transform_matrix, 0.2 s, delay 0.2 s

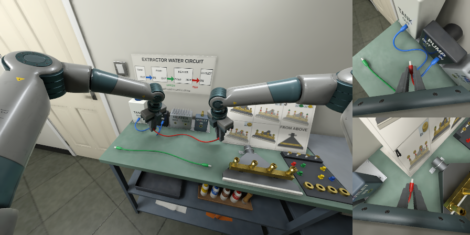R 609 -229 69, 13 -27 -95, -92 -40 -2, 13. L 681 150 68, 22 20 -96, 72 -70 2, 13. Camera 145 1 523, 82 1 -57, 2 -100 0
right matrix: 0.380 -0.916 0.132 0.609 -0.876 -0.402 -0.266 -0.229 0.297 -0.015 -0.955 0.069; gripper: 0.013
left matrix: 0.663 0.715 0.220 0.681 0.689 -0.699 0.195 0.150 0.293 0.022 -0.956 0.068; gripper: 0.013

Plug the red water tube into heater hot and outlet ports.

right matrix: 0.766 -0.588 0.260 0.636 -0.570 -0.808 -0.146 -0.186 0.296 -0.037 -0.955 0.082; gripper: 0.000
left matrix: 0.921 0.255 0.295 0.690 0.257 -0.966 0.032 0.096 0.293 0.046 -0.955 0.081; gripper: 0.000
